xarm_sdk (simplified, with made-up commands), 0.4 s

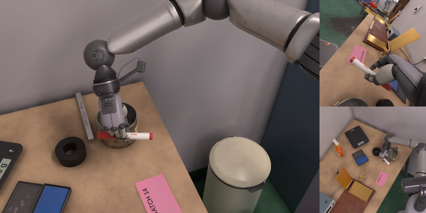R 385 -409 880, -23 7 -97, 53 84 -7, 5, tips 13 28 104, 13 52 105, 6 38 53, -8 36 47. Camera 615 81 1525, -39 -58 -72, -83 55 0
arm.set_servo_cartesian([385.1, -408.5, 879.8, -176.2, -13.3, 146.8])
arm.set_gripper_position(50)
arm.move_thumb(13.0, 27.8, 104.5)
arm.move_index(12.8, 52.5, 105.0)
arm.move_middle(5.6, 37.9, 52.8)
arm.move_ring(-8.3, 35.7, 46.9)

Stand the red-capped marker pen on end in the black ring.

arm.set_servo_cartesian([422.7, -425.9, 878.5, -168.0, 2.6, 135.3])
arm.set_gripper_position(0)
arm.move_thumb(13.8, 36.8, 101.6)
arm.move_index(14.0, 44.3, 102.5)
arm.move_ring(-8.2, 35.7, 46.9)
